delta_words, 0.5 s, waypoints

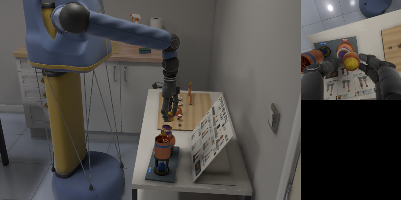R 102 773 1448, 0 100 1, 38 -1 93, 42, tips 0 -33 176, 15 31 178, -15 32 177. Base. Camera 994, 1 43 90, 100 -2 0

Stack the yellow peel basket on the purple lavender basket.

R left 11 down 13 near 26 tipnear 1 close 15t500513497i500490498m500490497 B500500500
